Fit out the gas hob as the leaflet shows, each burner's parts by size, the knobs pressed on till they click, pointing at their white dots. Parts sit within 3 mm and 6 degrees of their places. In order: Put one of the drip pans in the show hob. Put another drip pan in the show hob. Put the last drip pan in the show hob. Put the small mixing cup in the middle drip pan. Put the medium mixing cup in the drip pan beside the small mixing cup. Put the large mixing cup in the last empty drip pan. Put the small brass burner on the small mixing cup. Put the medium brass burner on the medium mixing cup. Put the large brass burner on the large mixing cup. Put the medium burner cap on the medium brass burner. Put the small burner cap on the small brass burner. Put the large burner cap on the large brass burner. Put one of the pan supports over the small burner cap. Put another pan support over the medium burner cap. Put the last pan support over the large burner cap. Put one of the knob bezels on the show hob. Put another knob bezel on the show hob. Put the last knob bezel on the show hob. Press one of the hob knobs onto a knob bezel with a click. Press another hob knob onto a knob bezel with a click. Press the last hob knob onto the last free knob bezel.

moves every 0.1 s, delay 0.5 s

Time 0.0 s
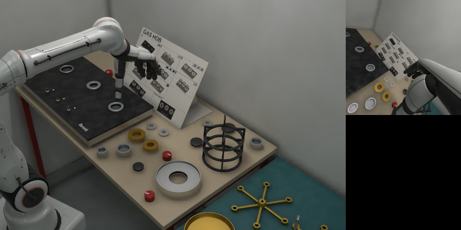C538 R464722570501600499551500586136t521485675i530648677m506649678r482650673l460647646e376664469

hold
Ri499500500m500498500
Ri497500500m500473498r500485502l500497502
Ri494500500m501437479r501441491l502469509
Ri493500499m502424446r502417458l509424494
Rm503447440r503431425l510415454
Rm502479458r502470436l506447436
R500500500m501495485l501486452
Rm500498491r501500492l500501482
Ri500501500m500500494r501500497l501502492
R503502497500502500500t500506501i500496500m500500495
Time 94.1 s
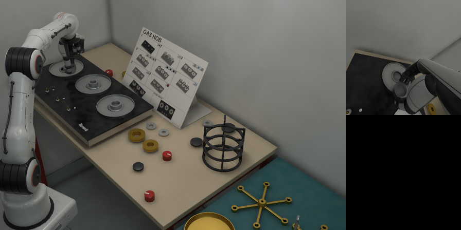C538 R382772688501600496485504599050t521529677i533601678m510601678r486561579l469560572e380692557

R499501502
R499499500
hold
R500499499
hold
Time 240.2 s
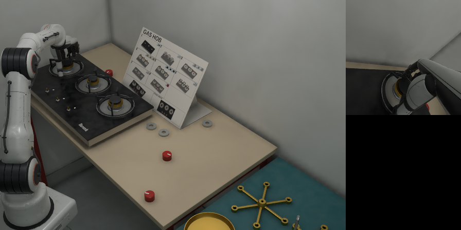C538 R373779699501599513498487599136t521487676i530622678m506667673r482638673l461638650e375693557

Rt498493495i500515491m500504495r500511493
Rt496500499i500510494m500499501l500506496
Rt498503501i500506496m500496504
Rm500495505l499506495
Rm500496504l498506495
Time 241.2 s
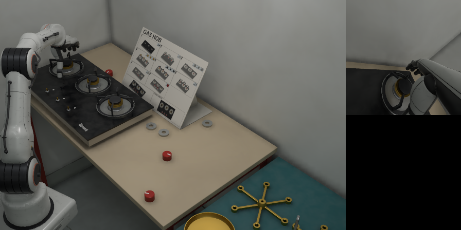C538 R373779699501599513498487599136t522466664i530666665m506673661r482668661l461661636e375693557

R511470484500501500500
R520475472500503500500
R528483461500505500500
R532490457499505500500
R530493459499505500500
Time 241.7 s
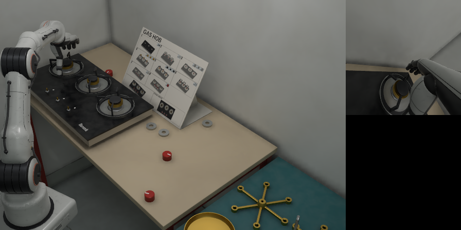C538 R373773699501599513498487599136t522466664i530666665m506667666r482668661l460664633e375692557

R525496465499504500500
R520496471498503500500
R515497479498502499500
R510498487
R505499493499501500500
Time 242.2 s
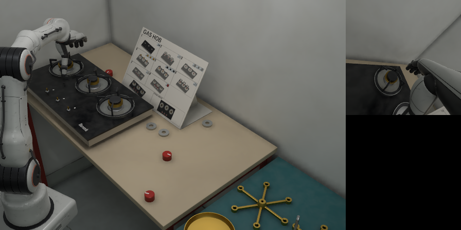C538 R386764681502599514505486599136t522466664i530666665m506667666r482668661l460664633e377683540

hold
hold
hold
Ri500499501m500499500
Rt500503503i498496504m499483503r500490503l500498502
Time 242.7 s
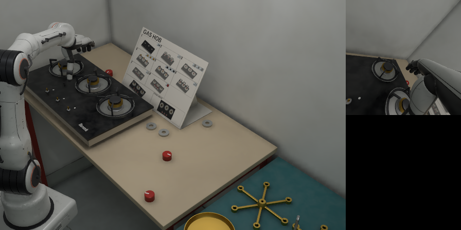C538 R394762670503599514509486599136t522466664i530666665m506667666r482668661l460664633e378679529

Rt503508507i495490508m500430492r500448504l502474515
Rt500514509i493484509m502408463r502402473l506424513
Rt500515508i494486507m503425444r503409439l510399475
Rt502510505m503467456r499452437l508426437
Rt499505502r501487463l504471447
Rm501497490r501498491l501498473
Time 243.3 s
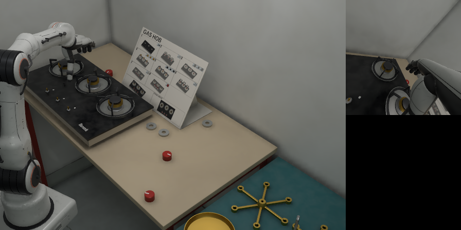C538 R394762669503599513510487599136t522467665i529665666m506662667r482665662l460664633e378679529

Rt498501500m500499493r501500497
R504498497t500507502i500495502r501500496l501501495
R513497495500502500500t500512502i500490502
R525496490499504501500t500514501i500489502
R535496483499505501500i500491500
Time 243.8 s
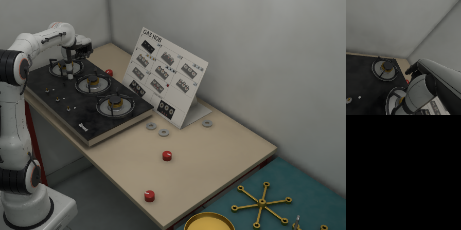C538 R394762669503599513510487599101t523483675i521649676m509563612r485558600l470554593e378679528

R541497474499506501500i500496498
R544498465499507502500
R546499458499508502500t500502498i500495499
R543500455498508501500t500508500i500490500
R541501452498508501500t500512500i500489500
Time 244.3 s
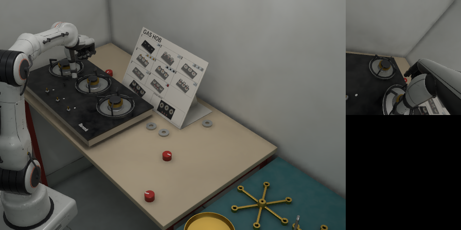C538 R400762667503599512513487598083t522494677i522635680m509562606r486557595l470555584e379678528

R539502451498508501500t500511500i500489500
R538502450498508501500t500510500i500489495
R538501449497508502500t500509498i500488488
R538501449497508502500t499509493i501488480
R539501451498507501500t500510486i500497491
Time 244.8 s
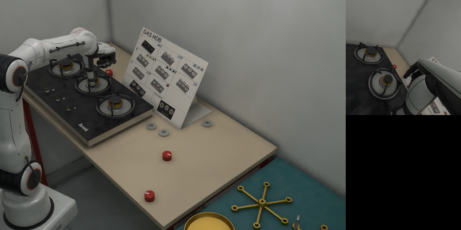C538 R423761648501599511526489596069t522504677i522625678m509562606r486557594l470555584e379676516

R540502453498507501500t500508486i501497491
R543502454497508502500t500504491
R546502458497508502500t501505491i500499503
R551502463498508501500t502508492i499508521m500500498r500500497l500500499
R555502470498508501500t501502495i499503507m500499500r500500499l500500501
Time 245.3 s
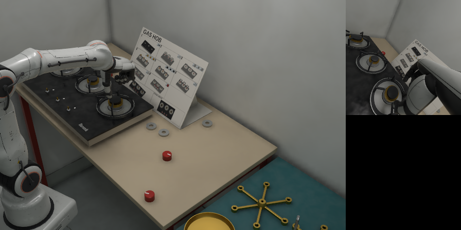C538 R444762621498600509541492591040t522521674i522604665m509562606r486557594l470555584e374675504

R559502479498508502500t499499504i500497494l500500501
R560502490498508502500t499502505i501488487m500500498r500501498l500501498
R561502501498508501500t500509502i502487492m500500495r500500496l501500496
R561503510499508500500t501512497i502488495r500500496l501501496
R559504519500508500500m500500495r500500496l501501496
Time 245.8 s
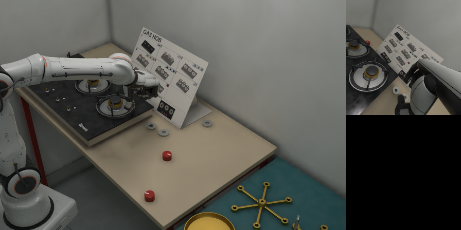C538 R467763598496600509554495584029t523533656i522605668m509562605r486557594l470555584e375675505

R556508526500507500500t500491498i499510498m500500503r500500503l500500503
R552515532500505499500t500488499m500500503r500500503l500499502
R547524533m500502505r500501504l500500502
R540532531501501498500m500501503r500500503l500500502
R532538527
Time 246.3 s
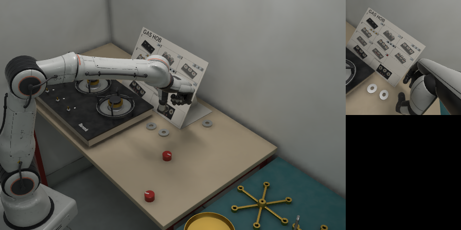C538 R500765594492599507566500575014t523541657i524591659m509561601r486557590l470556581e397679516

R522540521
R514536515
R508529509
R503520505
R500513502
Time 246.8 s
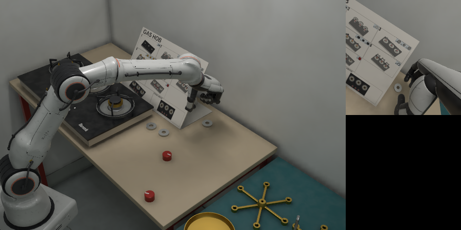C538 R527775609490599507571502571028t523532655i523601657m509563604r486558593l470556583e423695530

R499508501
R499504500
R499501500
hold
hold
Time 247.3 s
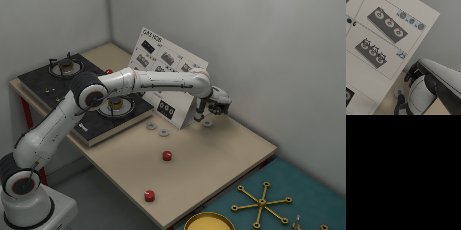C538 R535793616491599507571501570028t523532655i523601657m509562605r486557594l469556584e432705536

R499499500
hold
R498499501
hold
R498499500
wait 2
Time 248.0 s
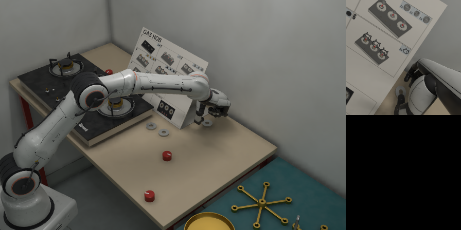C538 R535796616492599508571500570028t523532655i523601657m509562605r486557594l469556584e433705536

R499502499
R499507499
R499511499
R499511499
R499509499
R499506499
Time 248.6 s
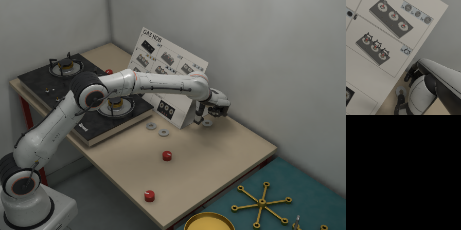C538 R535796616492599508571500570028t523532655i523601657m509562605r486557594l469556584e432705536

R499504499
R499502499
hold
hold
Rt501506500i500498500
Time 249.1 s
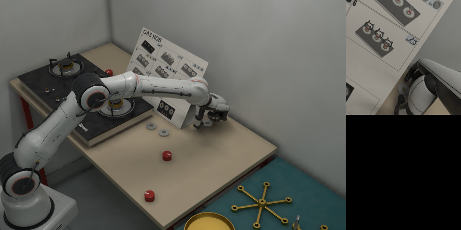C538 R535802616492599508571500570028t523532655i523601657m509562605r486557594l469556584e433706537

Rt501508500i501492500
Ri501489500
Ri501493500
Rt500499499i500499499r500500499
Rt500502498i500498498m500500497r500501497l501500498
Rt500503498m500500495r500500496l501501496
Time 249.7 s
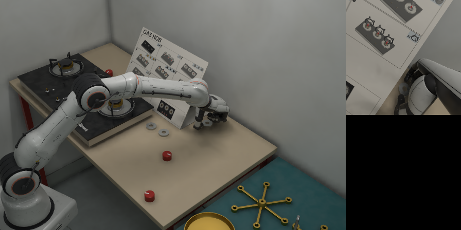C538 R535803616492599508571500570027t523533655i523601657m509562605r486557594l469556584e434707537

Rt501505499i501496499r500500496
Rm500500495r499500496l501501496
Rm500500496r499500496l500501497
Rt500504499m500500496r500500496l500501497
R499498500m500500496r500501496l500501497
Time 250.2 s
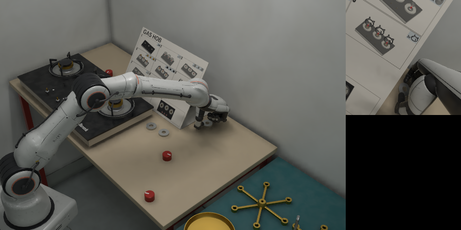C538 R535803616492599508571500570020t524537655i524595657m509562603r486558592l470556583e434707537

R497493498m500500496r500501496l500501497
R494488494
R488484485500498500500m500501498r500502498l500500498
R482485477500497500500
R474484469500497500500
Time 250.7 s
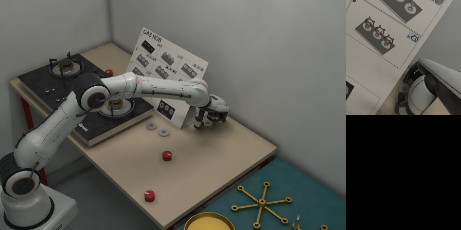C538 R535803616492599508571500570020t524538655i524595657m509562596r486557586l470558578e434707537

R467485464500496501500
R460485459500494501500
R455486457499494501500
R451486460499494501500
R448487463499494502500
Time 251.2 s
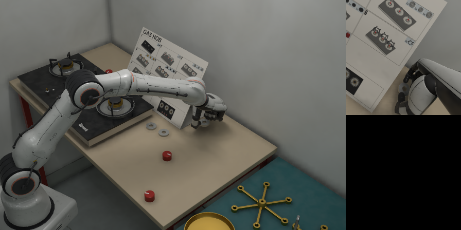C538 R529796608492599508569499572020t524538655i524595657m509563592r486560582l469558574e426697530

R445487467499494502500
R443487473499493502500
R440488480499493502500
R438488487499494503500
R436488497499494503500
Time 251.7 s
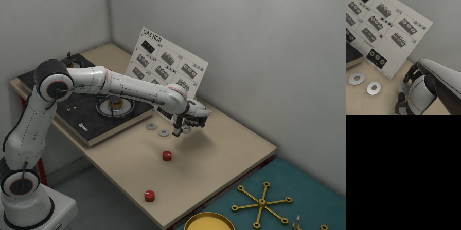C538 R508790589493599508563498578020t524538655i524595657m509563592r486560582l469558574e409684519

R436488504498493502500
R438488513498493502500
R439487520499493503500
R442488525500494503500
R443488530500494502500
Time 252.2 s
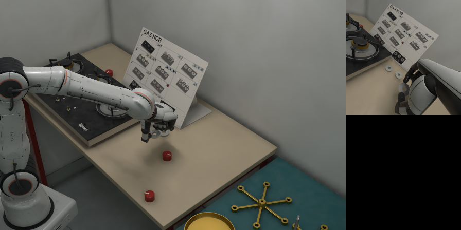C538 R477783576492599507554498584020t524538655i524595657m509563592r486560582l469558574e381676507

R445488534500493502500
R447487537500493502500
R449487539501494502500
R451487540501494502500
R450488542501494502500
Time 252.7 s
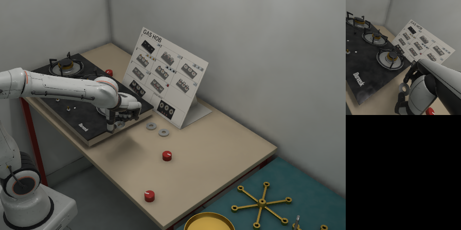C538 R444777583491599505545500589020t524538655i524595657m509563592r486560582l469558574e359677495

R451488542501494502500
R451490542501494502500
R451492543502494501500
R452500542502494501500
R455507538501495502500
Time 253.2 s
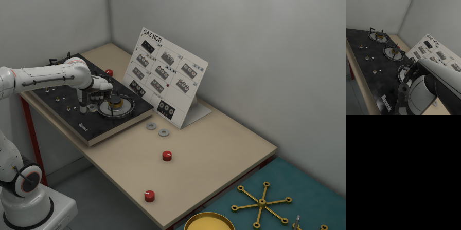C538 R416770603491600503534501594020t524538655i524595657m509563592r486560582l469558574e362678485

R461515533501496502500
R468521526502497502500t501504498r499501499l501500500
R479523516502498501500
R489520508502499501500
R495514504
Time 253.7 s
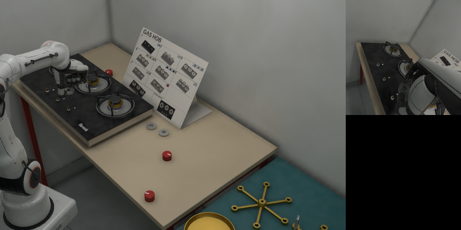C538 R390767626490600501524501597020t524538655i524595657m509563592r486560582l469558574e372676495

R498510501
R499505500
R499502500
R500500500
hold
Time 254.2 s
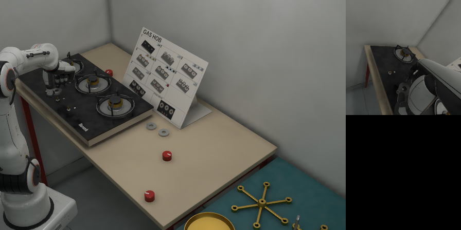C538 R376777638490599501519501598020t524538655i524595657m509563592r485560581l469559574e374675508

hold
hold
hold
R501499499
R502499498
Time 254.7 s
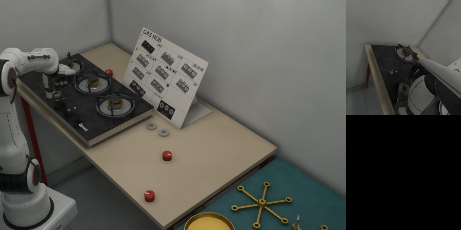C538 R375780639489599502519500598020t524538654i524595657m509563592r485560581l469559574e374675510

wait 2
R500500500500499500500
hold
R501500499501500501500
R501502498501500502500
R501505499501500503500
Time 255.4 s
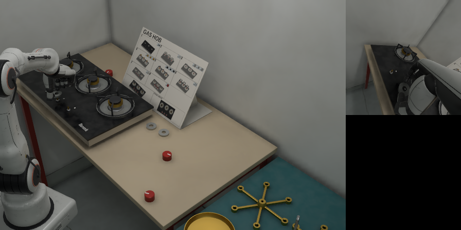C538 R375780639489599502519500598020t524538654i524595657m509563592r485560581l469559574e374675510

R500506499
R500505499
R501504499
R501505499
R500505499
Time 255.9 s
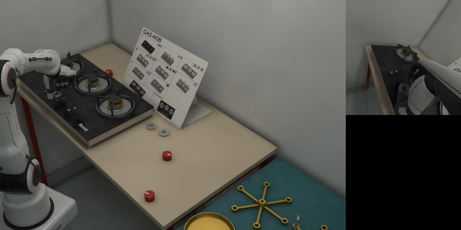C538 R375781639487599503518500598020t524538654i524595657m509563592r485560581l469559574e374675510

R500504499
R500504499
R501505499
R501505499
R501505499
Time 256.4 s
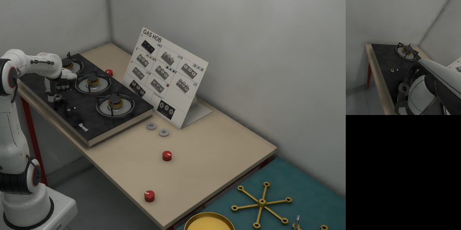C538 R375785639486599503518500598020t524538654i524595657m509563592r485560581l469559574e375676511

R500504499t500502500i500497499
R500502499t500501500i500499500
Rt500499500i500501500
Rt500498500i500502500
Rt500497500i500503500
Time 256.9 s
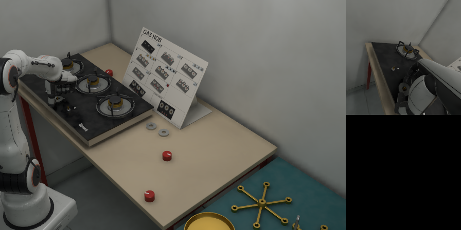C538 R375788639486599503518500598020t524538654i524595657m509563592r485560581l469559574e375676513

Rt500497500i500503500
Rt499496500i499505500m500499504r500499502l500499502
Rm500499508r500497505l500500504
Rm500500509r501496506l500499505
Rm500500508r501496505l500499505
Ri500500499m500500505r500498504
Rm500499503r500500503l501500502
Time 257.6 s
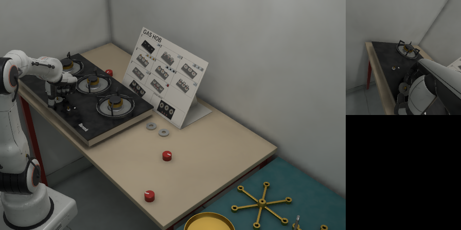C538 R375789639486599503518500598025t524534655i524598657m509563592r485560581l469559574e375676513

Rl501500502
Rm500500501r500501502l501500502
Rr500501502
R501496499r500501502l500499502
R500486499r500501502
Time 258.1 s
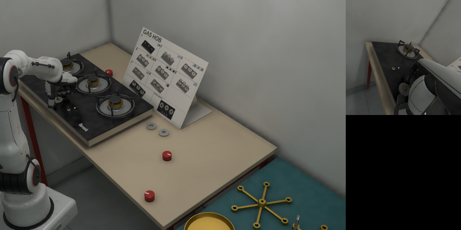C538 R375789639486599503518500598029t523532655i523601656m509562604r486555589l469557581e375676513

R502474499
R508463497l501499501
R520457493500500499500
R536460487
R549468483499500498500
R557481481
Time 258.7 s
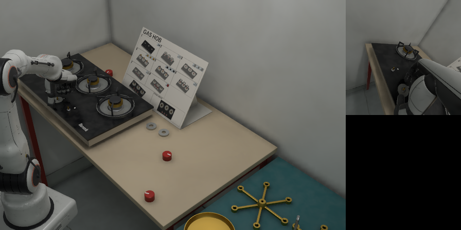C538 R375785639486599503518499598029t523532655i523601656m509562605r486557593l469556584e375676512

R562491480499499498500
R563500479499499497500
R563505478499500497500
R562507479498500497500
R563508479498500497500
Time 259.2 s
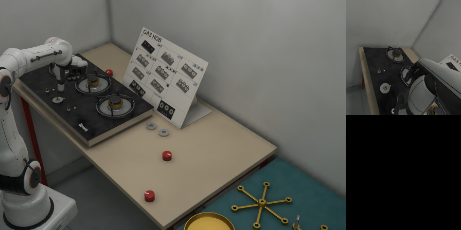C538 R393766633488599504518499598029t523532655i523601656m509562605r486557594l470555585e373675502

R562508479499501497500
R562508479499501496500
R561508479498500496500
R561509479
R560512479499500497500
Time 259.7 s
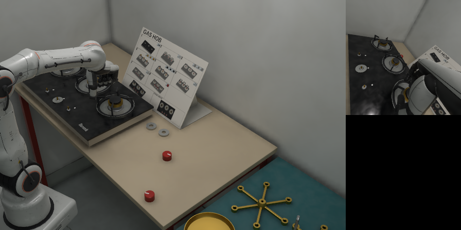C538 R430767620492600502517500598029t523532655i523601656m509562605r486557594l470555585e375675506

R558518480499500496500
R554525482
R546530484499501497500
R536532487
R526531490
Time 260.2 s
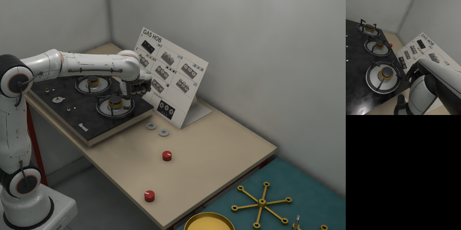C538 R460771610495600501517500598029t523532655i523601656m509562605r486557594l470555585e384676513

R516527494500500498500
R508521497
R502514499
R500508499
R499504499
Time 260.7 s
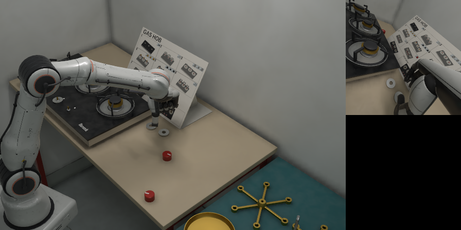C538 R485786601498600499517501598029t523532655i523601656m509562605r486557594l470555585e402681521

R499502500500500499500
hold
hold
hold
hold
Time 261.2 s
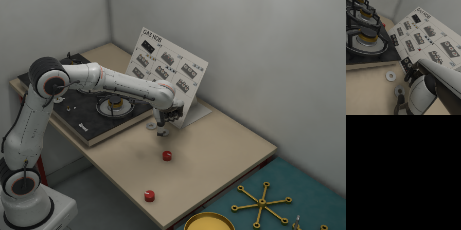C538 R489795600499600499517501598029t523532655i523601656m509562605r486557594l470555585e408684523

hold
R499499499
R498499499
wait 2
R500505500
R500511500
R499514499
